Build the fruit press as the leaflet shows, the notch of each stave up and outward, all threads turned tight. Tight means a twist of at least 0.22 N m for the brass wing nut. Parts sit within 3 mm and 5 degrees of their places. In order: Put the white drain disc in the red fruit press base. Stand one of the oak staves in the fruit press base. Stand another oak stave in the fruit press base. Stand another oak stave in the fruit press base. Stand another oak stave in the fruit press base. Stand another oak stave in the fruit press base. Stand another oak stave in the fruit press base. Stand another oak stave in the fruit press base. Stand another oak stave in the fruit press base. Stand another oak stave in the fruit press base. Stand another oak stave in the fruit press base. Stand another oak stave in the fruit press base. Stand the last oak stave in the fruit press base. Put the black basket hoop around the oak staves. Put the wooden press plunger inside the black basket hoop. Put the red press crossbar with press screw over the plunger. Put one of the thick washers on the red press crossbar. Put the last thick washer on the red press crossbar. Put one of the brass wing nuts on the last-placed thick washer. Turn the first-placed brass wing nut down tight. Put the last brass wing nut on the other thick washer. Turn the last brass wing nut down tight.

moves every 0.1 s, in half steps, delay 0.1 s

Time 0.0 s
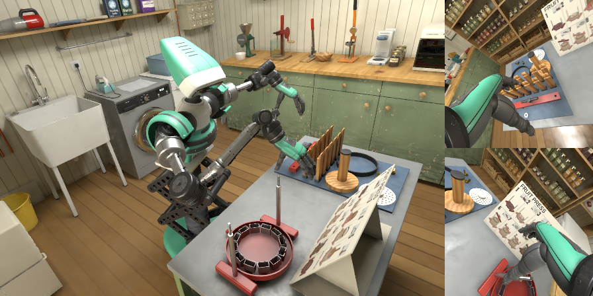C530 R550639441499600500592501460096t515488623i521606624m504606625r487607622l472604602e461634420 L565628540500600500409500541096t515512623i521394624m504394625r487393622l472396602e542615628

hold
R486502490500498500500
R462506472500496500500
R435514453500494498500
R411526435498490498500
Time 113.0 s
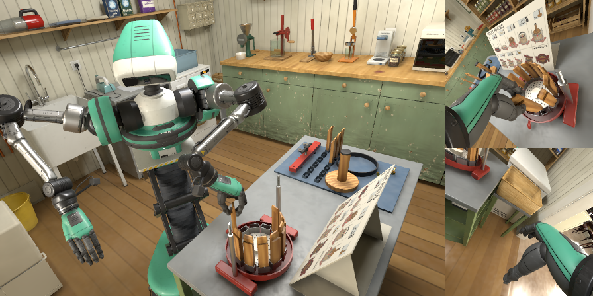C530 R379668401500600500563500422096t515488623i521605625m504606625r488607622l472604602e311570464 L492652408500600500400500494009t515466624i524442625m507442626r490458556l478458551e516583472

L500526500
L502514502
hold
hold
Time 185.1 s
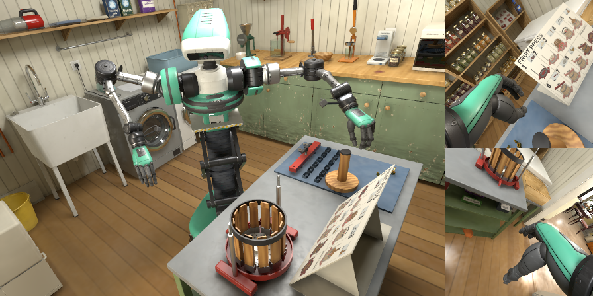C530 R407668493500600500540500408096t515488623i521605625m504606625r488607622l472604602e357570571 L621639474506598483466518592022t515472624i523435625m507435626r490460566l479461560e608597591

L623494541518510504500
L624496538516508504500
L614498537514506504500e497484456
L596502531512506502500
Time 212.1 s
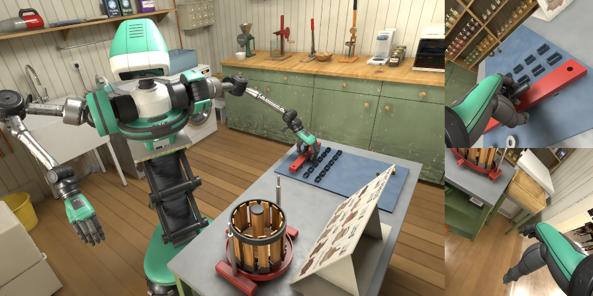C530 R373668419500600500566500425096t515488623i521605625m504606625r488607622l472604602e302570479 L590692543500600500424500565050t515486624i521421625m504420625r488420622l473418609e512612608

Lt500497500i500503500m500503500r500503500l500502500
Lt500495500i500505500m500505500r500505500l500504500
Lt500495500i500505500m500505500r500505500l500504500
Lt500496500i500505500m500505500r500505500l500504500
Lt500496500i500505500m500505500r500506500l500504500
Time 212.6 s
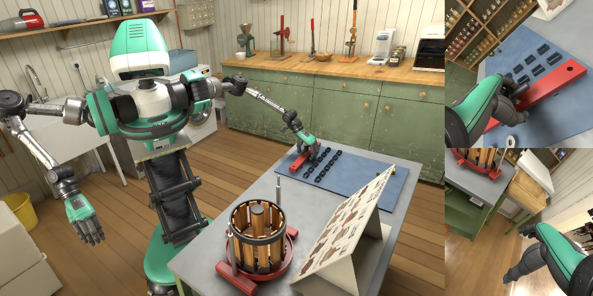C530 R373668419500600500566500425096t515488623i521605625m504606625r488607622l472604602e302570479 L590692543500600500424500565042t515482624i521425626m504425625r488424622l472421609e512612608

Li500505500m500505500r500506500l500504500
Lt500496500i500506500m500505500r500506500l500505500
Lt500501500i500506500m500505500r500506500l500505500
Lt500494499i500503499m500501499r500502499l500507500
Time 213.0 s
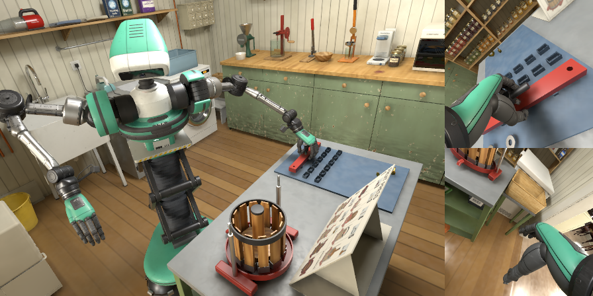C530 R373668419500600500566500425096t515488623i521605625m504606625r488607622l472604602e302570479 L590692543500600500424500565033t515479624i521431626m504431626r487431622l472428609e512612608

Lt501481495i500508497m500503498r500503499
Lt503469491i500512496m500505498r500504499
Lt503468490i500514496m500507498l500502500
L500496500i499516495m500508497r501505499l501503500
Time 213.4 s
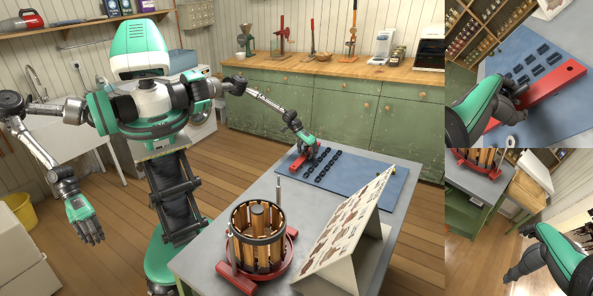C530 R373668419500600500566500425096t515488623i521605625m504606625r488607622l472604602e302570479 L590693543500600500424500565031t515477624i521432625m504431625r487432622l472432609e512612608

L500478500
L498458498r501506498
L494440484498500498500l500503499
L484428472e488498510
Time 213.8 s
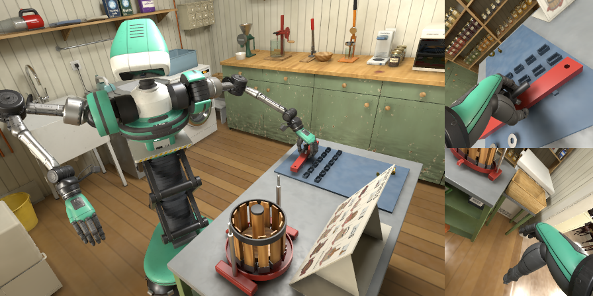C530 R373668419500600500566500425096t515488623i521605625m504606625r488607622l472604602e302570479 L590690543500600500424500565030t517477624i520432625m504432625r488433622l473434610e511612609

L471420456t500469489i500517495m501508498r500503499e488498510
L465418444500502500500e496496504
L459418436
L457418435
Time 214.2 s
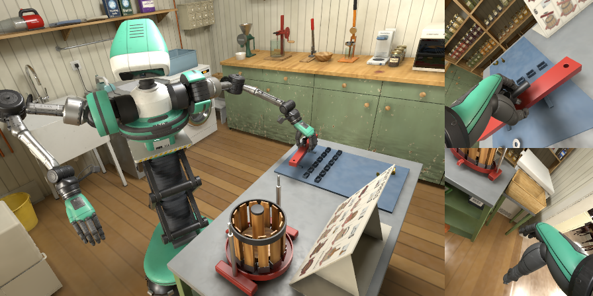C530 R373668419500600500566500425096t515488623i521605625m504606625r488607622l472604602e302570479 L585675535501600500424500565030t518477624i521431625m504432625r488433622l472436609e509611611

L453424433t498470490
L451428429500502500500e520498484
L449432425
L449436423
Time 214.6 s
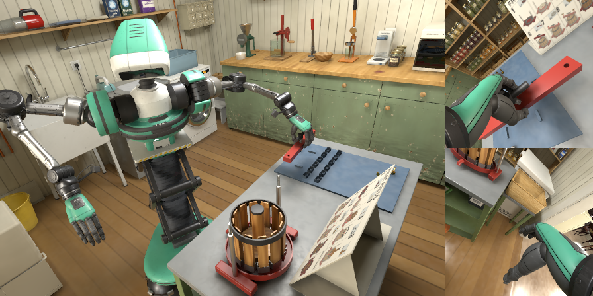C530 R373668419500600500566500425096t515488623i521605625m504606625r488607622l472604602e302570479 L575661520501600500425500566030t517477624i521431625m504432625r488433622l472436609e512609609

L447442423500502500500
L445444423
L443446421e541488455
L443450419500502500500
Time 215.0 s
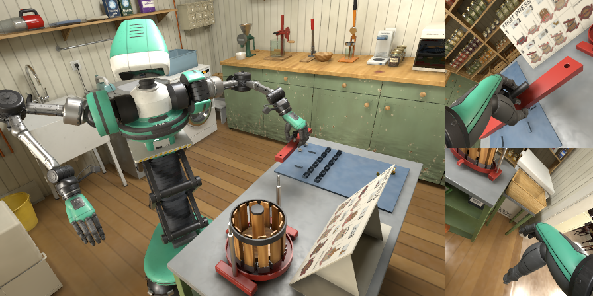C530 R373668419500600500566500425096t515488623i521605625m504606625r488607622l472604602e302570479 L564649504501600500425500566030t517477624i521432625m504432626r488433622l472436609e520606602

L441452419
L441454419
L441458417500502500500
L445458415t498470490l501500500
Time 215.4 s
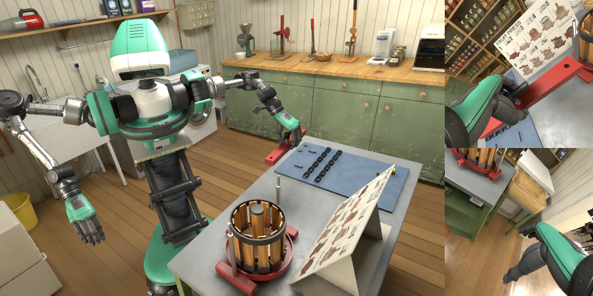C530 R373668419500600500566500425096t515488623i521605625m504606625r488607622l472604602e302570479 L552641487501600500426500567030t517477624i521432625m504432626r488433622l472436609e529601589

L445460413498502500500
L447462413498502500500
L447466411e515460404
L449468411e509456400
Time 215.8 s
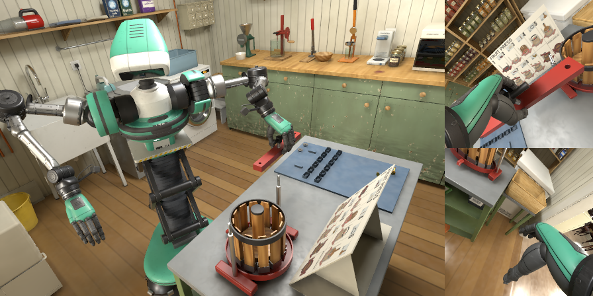C530 R373668419500600500566500425096t515488623i521605625m504606625r488607622l472604602e302570479 L539633466500600500427500568030t516477624i521432625m504432626r487432622l473435609e537591565

L451470409e501458398
L453472409500502500500e493466398
L455476407t499470489l499500500e485470396
L457480405e477474398
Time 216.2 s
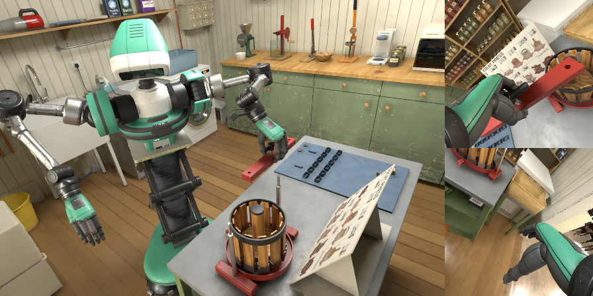C530 R373668419500600500566500425096t515488623i521605625m504606625r488607622l472604602e302570479 L530630448500600500427500569030t515477624i521432625m504432626r487432622l473435609e537584548

L457482403e471480402
L457484405e463484402
L459482404e457486409
L459484408e451492411
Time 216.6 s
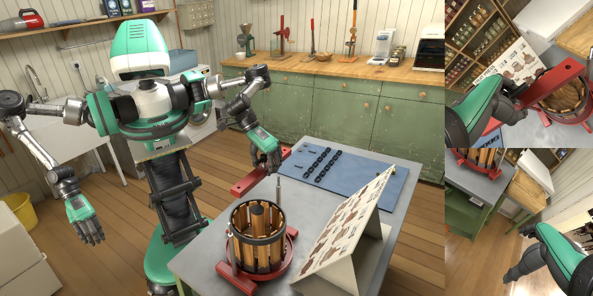C530 R373668419500600500566500425096t515488623i521605625m504606625r488607622l472604602e302570479 L519627424500600501428499569030t515477624i521432625m504432626r487432622l472434609e528579521

L465492418498500498500e451498423
L471496434e457498439
L486506464
L498512490
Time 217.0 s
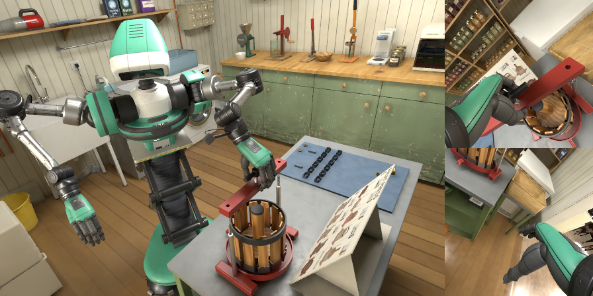C530 R373668419500600501566501425096t515488623i521605625m504606625r488607622l472604602e302570479 L512627409500600501428500569030t515477624i521432625m504432626r487432622l472434609e520580509

L504510504
L504502506
hold
hold
